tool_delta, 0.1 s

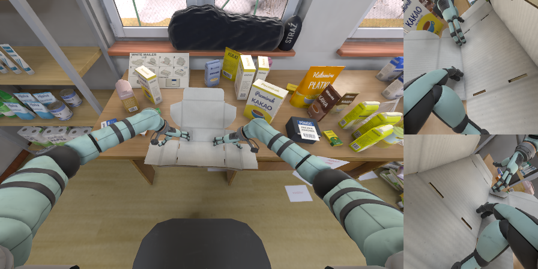R 129 635 404, 1 99 14, -99 -1 13, 81, tips 15 -26 94, 18 105 93, 1 104 94. L -132 610 404, -16 99 -6, -92 -17 -36, 81, tips 13 31 89, 18 -110 90, 4 -110 91. Base. Head 0 48. Camera 1397, 0 80 60, 100 0 0

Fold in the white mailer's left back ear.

R501498515502500499500t498513507i499489505m501497502 L503504491499501500499t500500500i501500500m499498499 B500500500
